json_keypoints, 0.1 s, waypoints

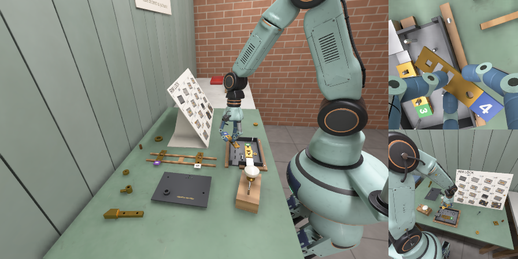R 315 -88 89, 2 21 -98, 68 -72 -14, 22, tips 0 -15 144, 21 8 146, -19 7 146. Base. Camera 317 599 524, 21 -85 -49, -98 -21 -6
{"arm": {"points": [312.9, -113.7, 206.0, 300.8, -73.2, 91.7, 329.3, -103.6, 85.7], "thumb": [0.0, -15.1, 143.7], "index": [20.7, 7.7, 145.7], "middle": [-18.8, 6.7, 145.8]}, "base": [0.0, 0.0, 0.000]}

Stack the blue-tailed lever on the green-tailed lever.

{"arm": {"points": [293.2, -122.9, 206.4, 286.6, -82.2, 92.8, 302.0, -105.2, 87.2], "thumb": [0.0, -15.2, 143.3], "index": [10.9, 5.8, 142.4], "middle": [-9.1, 5.3, 141.6]}, "base": [-0.1, 0.0, 0.000]}
